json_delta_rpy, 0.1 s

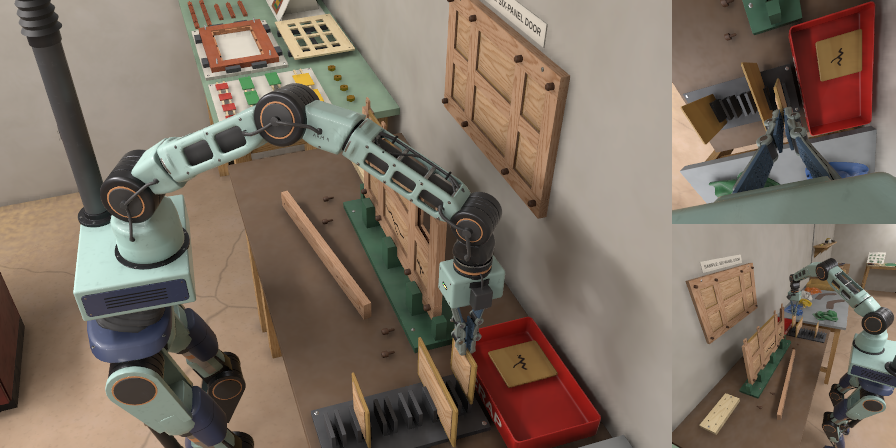R 574 -346 967, 0 -2 -100, 100 7 0, 4. Base. Camera 199 -1180 1953, 14 77 -62, 98 -21 -5

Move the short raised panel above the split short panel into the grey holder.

{"arm": {"position": {"x": 0.0, "y": 0.0, "z": -1.0}, "grip": 0.00}}
